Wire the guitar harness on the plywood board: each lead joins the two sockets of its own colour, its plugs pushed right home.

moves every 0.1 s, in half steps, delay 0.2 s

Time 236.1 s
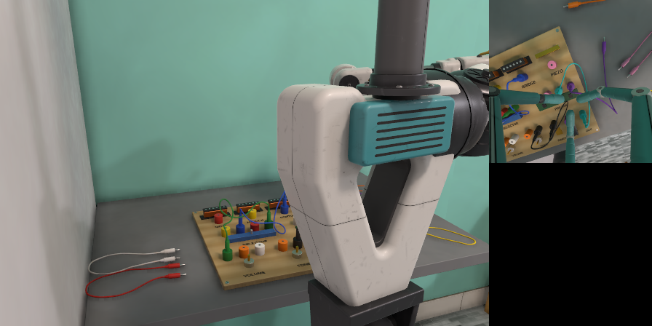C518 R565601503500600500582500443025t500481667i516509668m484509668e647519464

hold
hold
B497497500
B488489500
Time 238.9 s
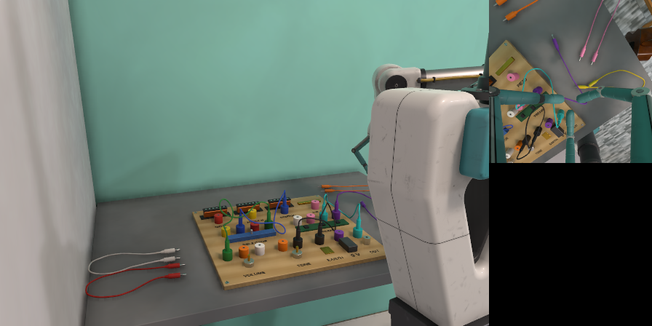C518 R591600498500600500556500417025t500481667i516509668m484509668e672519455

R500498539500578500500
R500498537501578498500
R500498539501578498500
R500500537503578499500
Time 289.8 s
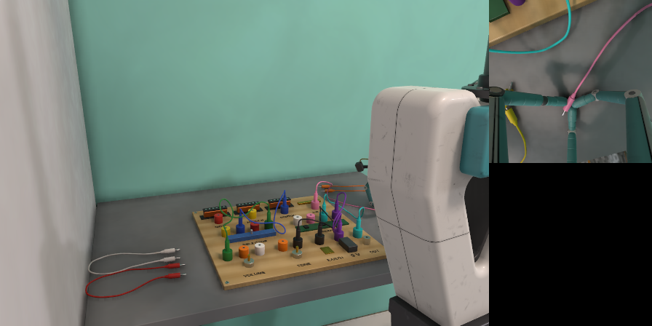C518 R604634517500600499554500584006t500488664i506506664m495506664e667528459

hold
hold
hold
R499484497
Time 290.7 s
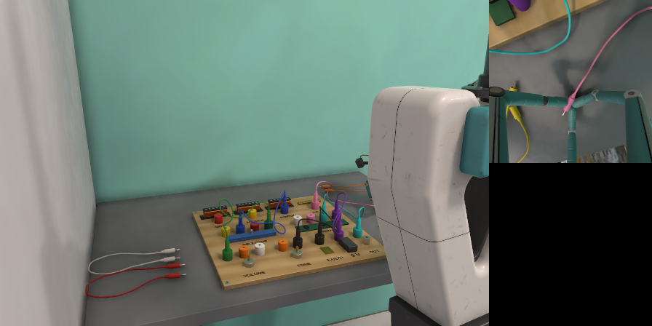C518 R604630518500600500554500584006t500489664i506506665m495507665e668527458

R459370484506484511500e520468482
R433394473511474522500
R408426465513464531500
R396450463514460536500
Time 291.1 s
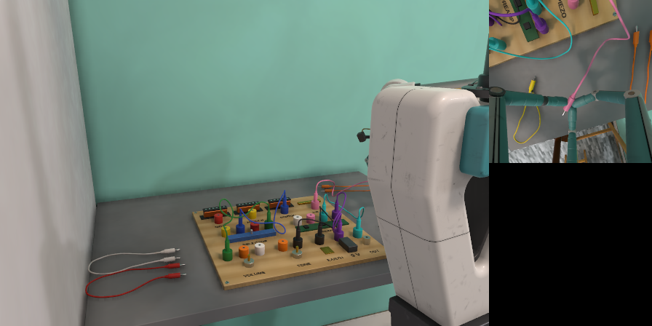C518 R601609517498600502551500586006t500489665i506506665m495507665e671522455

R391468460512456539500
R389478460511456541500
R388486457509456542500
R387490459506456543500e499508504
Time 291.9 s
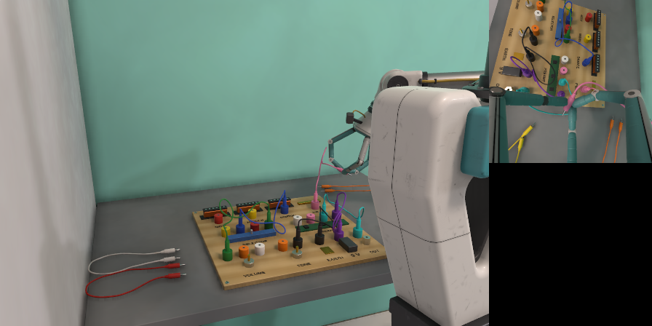C518 R563597505454589502505501600006t500489665i506506665m495507665e673522454

R397534461492460540500
R410558466492464536500
R439584475495476524500e453548531
R469600485e463546522
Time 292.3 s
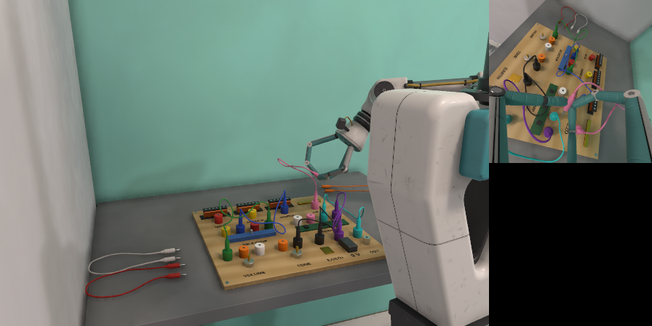C518 R543598498435574486480501598006t500488665i506506665m495506665e666526460

R490588492
R500566494
R501534498
hold
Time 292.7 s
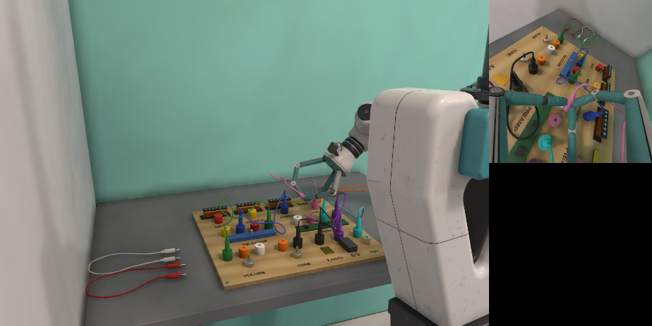C518 R535613494429567477469501595006t500488665i506506665m495506665e659533464

Rt500515492i486490490m513489490
hold
R500498496
hold
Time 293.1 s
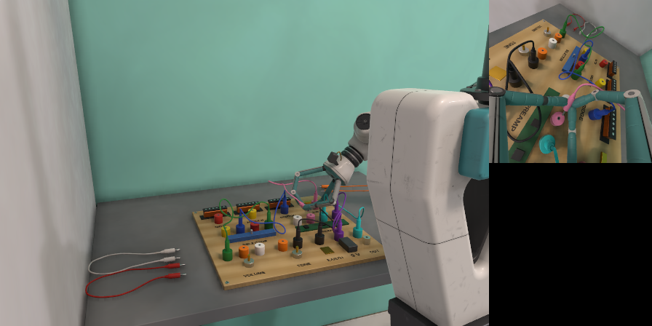C518 R535617495429567477470500595006t500489665i506506665m495507665e659535464

hold
hold
hold
hold
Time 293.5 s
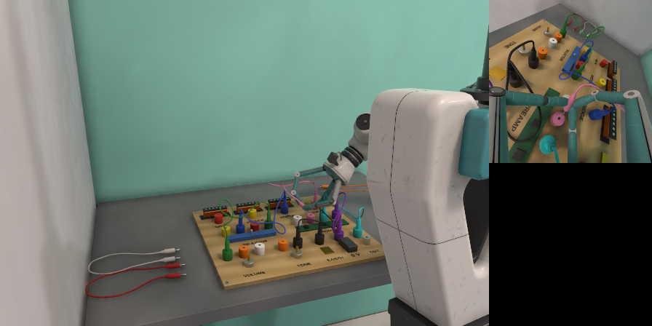C518 R535617495429567477470500595005t500489665i505506665m496507665e659535464

hold
hold
hold
hold
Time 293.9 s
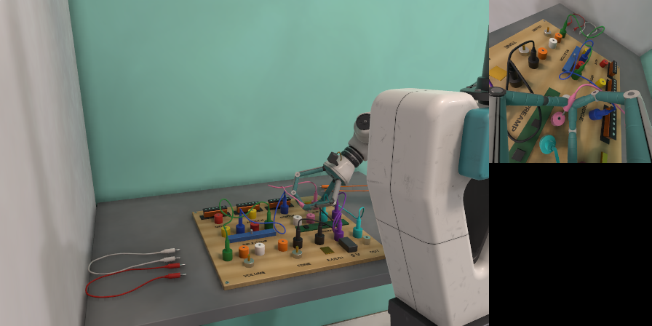C518 R535617495429567477470500595005t500489665i505506665m496507665e659535464

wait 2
R498502495
R498508495
R500510494
R503510497501500498500
R507506499
R506506500
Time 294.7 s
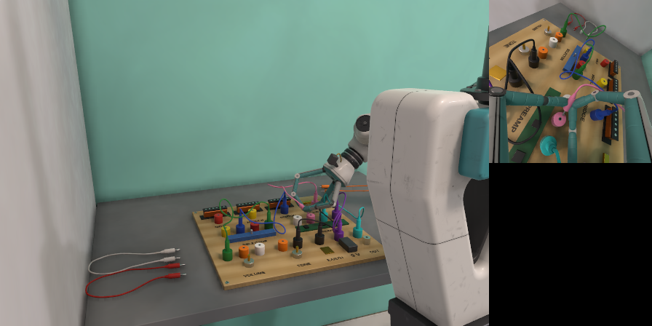C518 R535618494429567477470500595005t500489665i505506665m496507665e659536464

R506506500
R506506500
R506504500
R506500500501500498500
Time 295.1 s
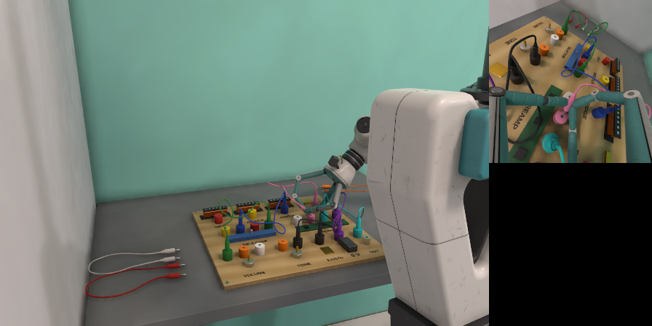C518 R536620495430568477470500595005t500489665i505506665m496507665e659536464

R508498501501500496500
R510496502502500494500
R513496501503500493500
R513496501503500493500
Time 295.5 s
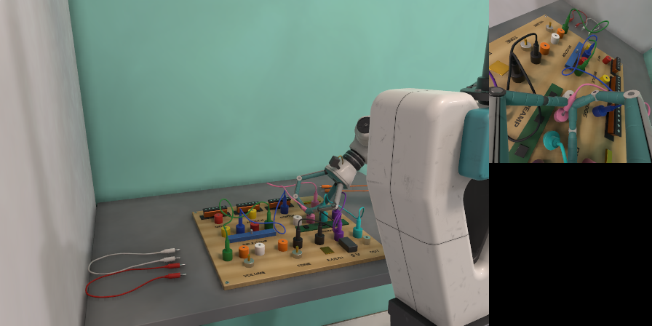C518 R537620495430568478470500595005t500489665i505506665m496507665e659536464

R514496502501500492500
R514498503502500490500
R516498504502500490500
R514500503504500491500
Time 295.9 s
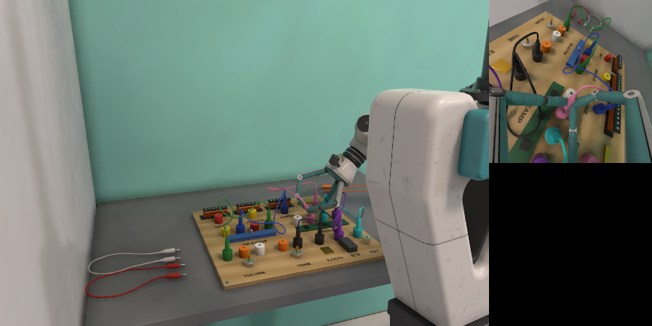C518 R539620495433571479470500595005t500489665i506506665m497507665e659535464

R514500503503500493500
R513502501503500493500
hold
R505504498
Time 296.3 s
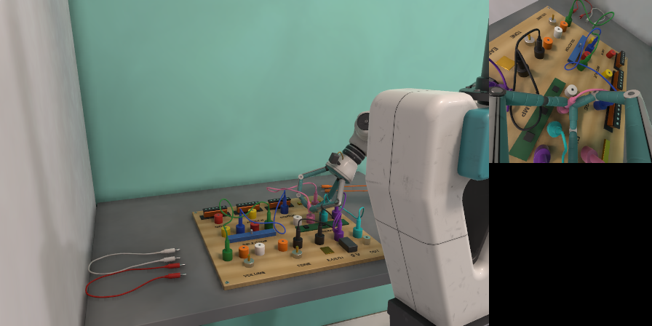C518 R541620496437575480470500595005t500489665i506506665m498507665e659533464

R503506497
R503508497
R501510496
hold
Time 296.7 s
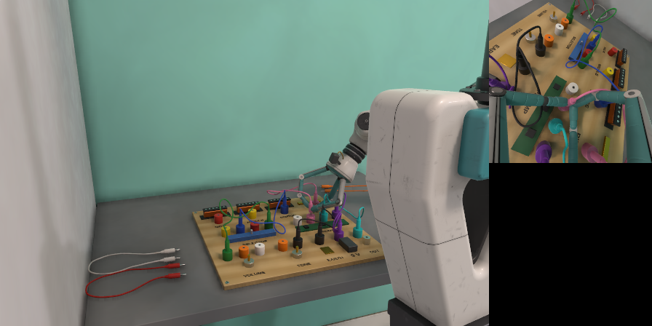C518 R542620497438576480470500595005t500489665i507506665m498507665e659533464

R500506496
R500506496
hold
hold
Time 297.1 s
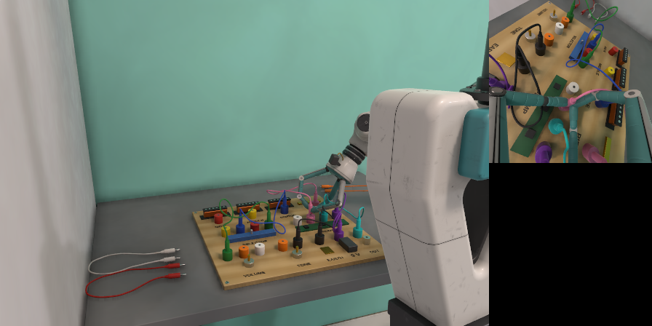C518 R542621497438576480470500595005t500489664i507506665m498507665e659533464

R500504496
hold
hold
hold
hold
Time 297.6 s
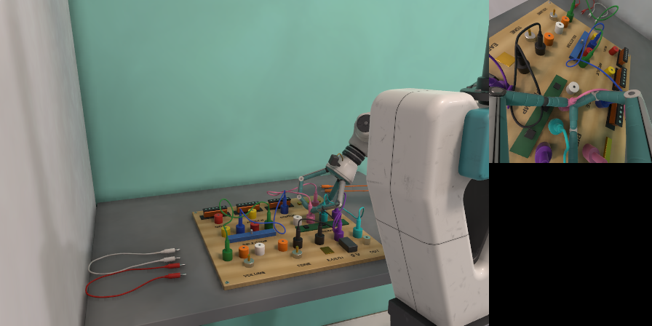C518 R542621497439576480470500595005t500490664i507506665m498508665e659533465

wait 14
R499498497
hold
hold
hold
hold
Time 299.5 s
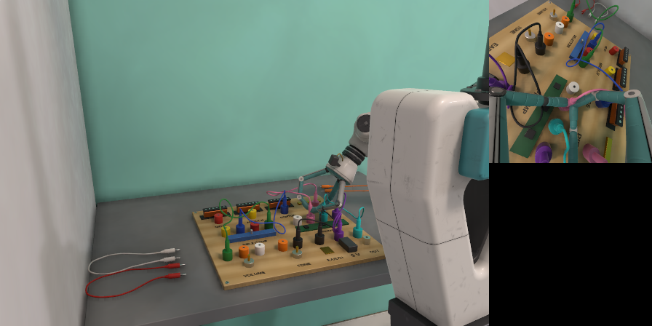C518 R542622497439576480470500595005t500490664i506506665m498508665e659533465

R499498497
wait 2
R500500496501500496500i485489490m512489490
R500502496503500493500t500511495i488491492m508491493
R500502494504500489500t500504500i497496498m499496498
R499500493504500484500t500497503i504500501m492500501
R499496493509500473500t500496503i506501502m490501502
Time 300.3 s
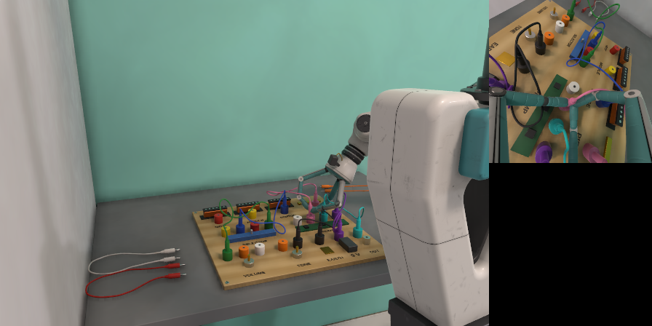C518 R542622497440578481470500595005t500490664i507506666m498508665e658533465

R499492493512500464500t500496503i506500502m490500503
R496486494515500457500t500497502i505500502m495500502
R498482495516500455500t500499500m499499500
R499482497517500453500e430456530
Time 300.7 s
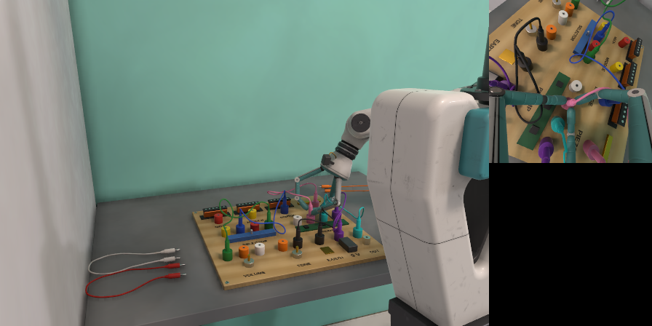C518 R543622496453587484470501595016t500485668i512507668m487508668e655530467

R499482497516500455500i502500500
R499480497516500455500
R500480496515500457500
R499482497513500462500i501500500
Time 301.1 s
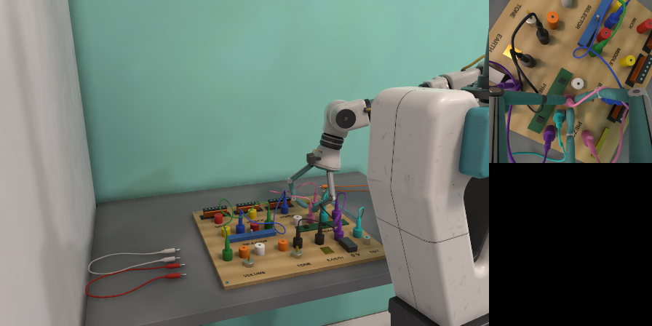C518 R544620496478597493470500595017t500485667i514507668m487507667e645523472

R499486497509500471500
R498490499505500483500i500501500
R501494498
R501496498501500496500
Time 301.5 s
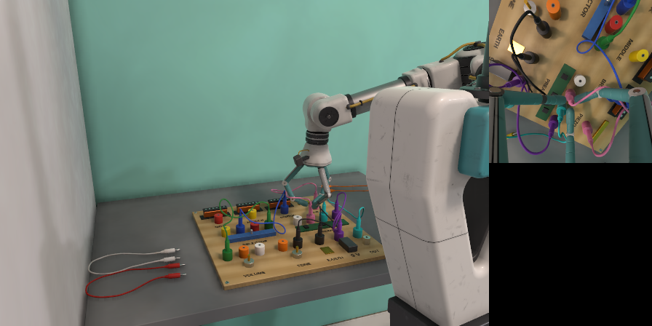C518 R546618497498600499470500595017t500485667i514507668m487507667e633518475

hold
hold
Ri500499500
Rt500505500i496497500m504498500
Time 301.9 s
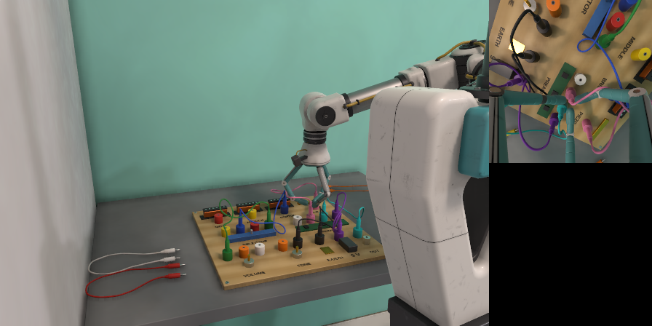C518 R546618497500600500470500595017t500485667i513508668m487507667e631517475

R499494497
Rt500505500i495498500m504498500
Rt500505500i495498500m504498500
R499500497t500505500i495498500m504498500
R499502497t500501500i501500500m504498500
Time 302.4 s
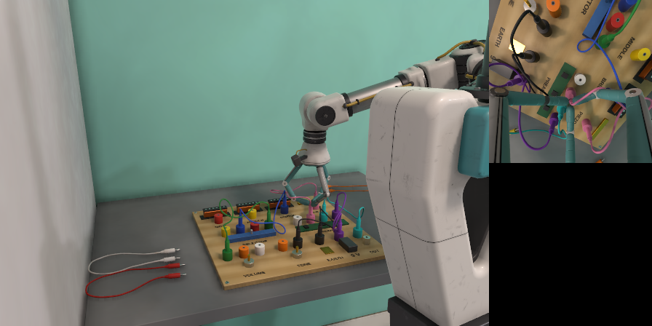C518 R546617497500600500470500595008t500490667i509505668m491505667e631517475

Rt500499499i501500499m504498500
Rt500510493i488492492m510494493
Rt500520486i477486483m520488484
Rt500526480i469482474m527484475
